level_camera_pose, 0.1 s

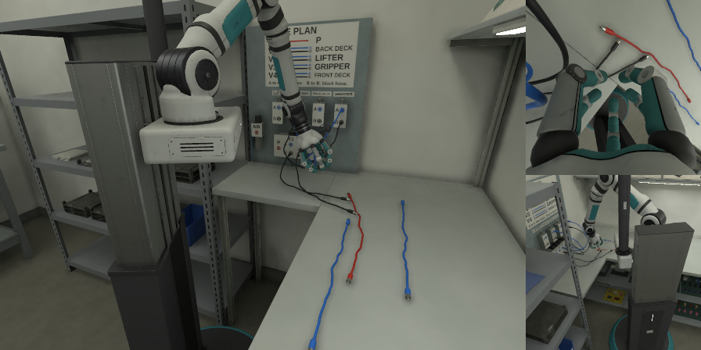R 216 391 1055, 42 89 -20, -54 7 -84, 40, tips 0 -28 146, 25 -8 146, 17 23 146, -16 22 146, -27 -9 146. Base. Camera 530, -1 37 93, 100 2 0
R554598514542589480446507416040t500500500i500500500m500500500r500500500l500500500 B500500500

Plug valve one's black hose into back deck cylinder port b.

R562598513537591483440510421036t500501500i499501500m499499500r501499500l501500500
